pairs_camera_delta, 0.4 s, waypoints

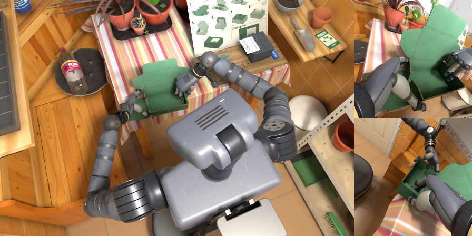R 36 -104 1251, -3 44 90, -92 33 -19, 4, tips 16 40 123, 24 59 125, 7 58 124, -10 43 56, -22 42 51. L -128 -68 1238, 81 3 59, 27 87 -42, 96, tips 15 23 117, 21 -118 117, 4 -117 119, -12 -117 115, -28 -115 95. Base. Camera 1880, 0 -43 -90

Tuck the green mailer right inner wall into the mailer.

R: position x=+0 y=+8 z=+16 rotation rx=+0.0 ry=+0.1 rz=-0.2 grip=-4 thumb thumb_x=+2 thumb_y=+15 thumb_z=-5 index index_x=-2 index_y=-9 index_z=-4 middle middle_x=-1 middle_y=-5 middle_z=-2 ring ring_x=+0 ring_y=+0 ring_z=+0 little little_x=+0 little_y=+0 little_z=-1 | L: position x=+1 y=+0 z=+0 rotation rx=+0.0 ry=-0.4 rz=+0.4 thumb thumb_x=+1 thumb_y=+0 thumb_z=+0 index index_x=+1 index_y=+3 index_z=+2 middle middle_x=+0 middle_y=+1 middle_z=+1 ring ring_x=+0 ring_y=+0 ring_z=+0 little little_x=+0 little_y=+0 little_z=+0 | base forward=+0 left=+0 turn_left=-0.1
